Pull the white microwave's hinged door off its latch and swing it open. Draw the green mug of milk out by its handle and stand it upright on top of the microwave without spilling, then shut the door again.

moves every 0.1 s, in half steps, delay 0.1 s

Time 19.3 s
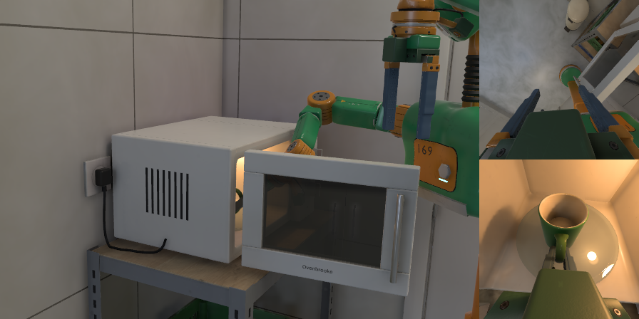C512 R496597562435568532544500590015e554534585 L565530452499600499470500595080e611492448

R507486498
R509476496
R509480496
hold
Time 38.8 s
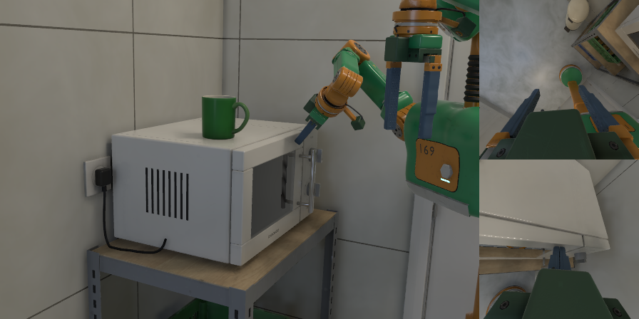C512 R538554576466566567554455571000e569503584 L565530451499600499470500595080e611492448

R510496494501500502540
R528484480505502505540 L501500502
R528466462511504513540
R503444439518504527526
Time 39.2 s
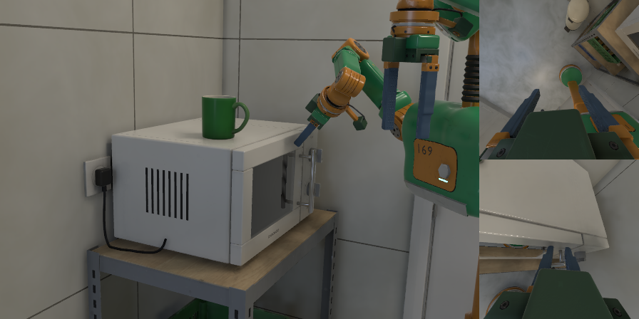C512 R541552574465563569556455570045e570499578 L564530452500600499470501595080e611492448

R475426428520502536500e508460395
R461410434517500539500e527462408
R460404453513500538500e539468434
R470412472511500532500e538476456
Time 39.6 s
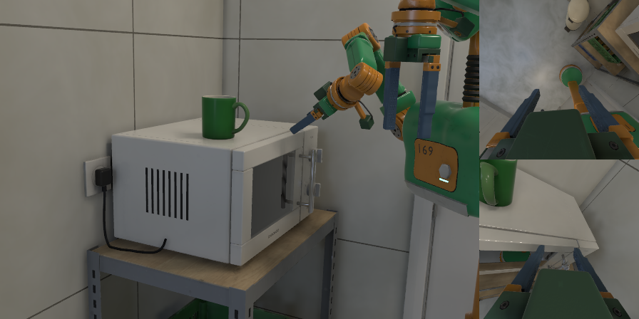C512 R536536560453544577567461563060e574491560 L565530451499600499470500595080e611492448

R485436488507498522500e530486472
R494468499503498513500
R500490502
hold
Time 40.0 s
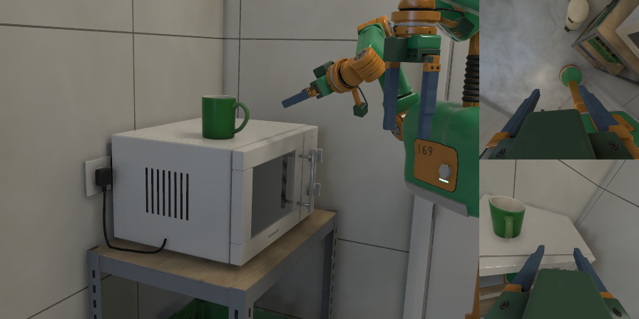C512 R533525557448534578572468562060e578489557 L565530451499600499470500595080e611492448

R502500500502500500500
R502500500
hold
hold
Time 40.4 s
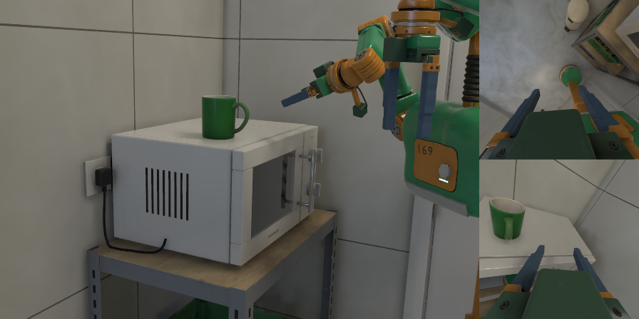C512 R532525557448534578572468562060e578489557 L565530451500600499470500595080e611492448

hold
hold
R504500501
hold
